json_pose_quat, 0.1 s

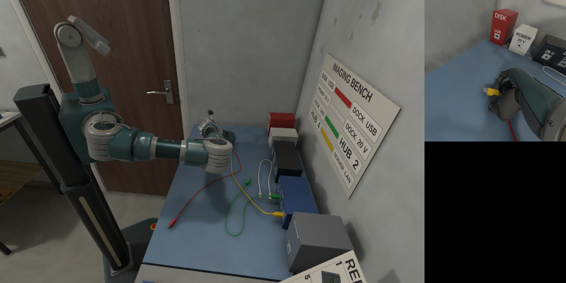R 608 18 824, 17 39 -90, 92 -40 0, 3, tips 18 33 106, 21 58 109, 6 44 63, -10 42 56, -22 41 51. Base. Camera 117 -778 1509, 37 72 -59, 89 -46 -1
{"arm": {"position": [0.608, 0.018, 0.824], "rotation": [0.120, -0.816, -0.535, -0.183], "gripper": 0.003, "thumb": [0.018, 0.033, 0.106], "index": [0.021, 0.058, 0.109], "middle": [0.006, 0.044, 0.063], "ring": [-0.010, 0.042, 0.056], "little": [-0.022, 0.041, 0.051]}, "base": [0.000, 0.000, 0.000]}

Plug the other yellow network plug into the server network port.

{"arm": {"position": [0.608, 0.017, 0.840], "gripper": 0.000, "thumb": [0.018, 0.038, 0.104], "index": [0.020, 0.051, 0.106], "ring": [-0.010, 0.044, 0.055], "little": [-0.021, 0.041, 0.051]}}
